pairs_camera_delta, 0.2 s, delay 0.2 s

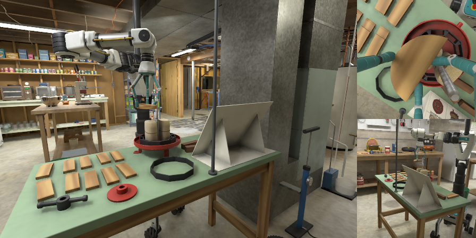R -156 -70 856, -4 99 14, 77 -6 63, 63, tips 0 -47 199, 27 19 198, -26 20 198. Base. Camera 342, -1 -98 -18

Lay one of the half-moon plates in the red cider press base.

position x=+12 y=+55 z=+34 rotation rx=-0.5 ry=+8.1 rz=+1.5 grip=-15 thumb thumb_x=+0 thumb_y=+20 thumb_z=-3 index index_x=-3 index_y=-13 index_z=-1 middle middle_x=+3 middle_y=-15 middle_z=-2 | base forward=+0 left=+0 turn_left=+0.0
